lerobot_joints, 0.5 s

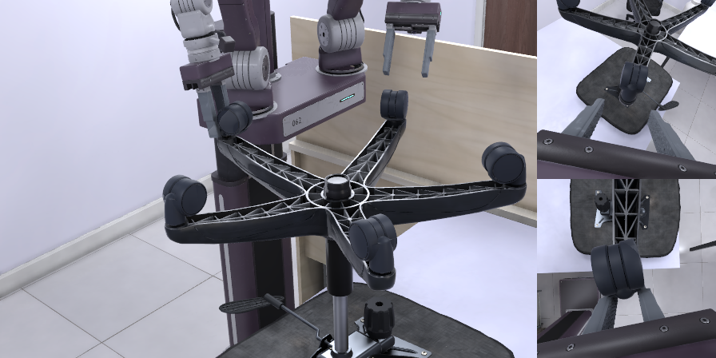R joints 60 10 94 10 70 -74, 280 -482 533, 20 -1 -98, 19 -98 5, 31. L joints -25 25 69 30 58 -51, 495 -139 602, 25 -59 -77, -92 -40 0, 70. Torso joints 826. Camera 1377 -1449 1123, -64 63 -44, 73 68 -6
{"right_j1.pos": 60.0, "right_j2.pos": 10.0, "right_j3.pos": 94.1, "right_j4.pos": 10.1, "right_j5.pos": 69.7, "right_j6.pos": -74.0, "right_grip.pos": 28, "left_j1.pos": -24.9, "left_j2.pos": 25.3, "left_j3.pos": 68.7, "left_j4.pos": 30.2, "left_j5.pos": 57.9, "left_j6.pos": -51.2, "left_grip.pos": 63, "t1.pos": 826.3}

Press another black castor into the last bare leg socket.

{"right_j1.pos": 60.0, "right_j2.pos": 10.1, "right_j3.pos": 94.2, "right_j4.pos": 10.1, "right_j5.pos": 69.5, "right_j6.pos": -74.0, "right_grip.pos": 46, "left_j1.pos": -24.9, "left_j2.pos": 25.3, "left_j3.pos": 68.8, "left_j4.pos": 30.2, "left_j5.pos": 57.8, "left_j6.pos": -51.3, "left_grip.pos": 63, "t1.pos": 826.4}
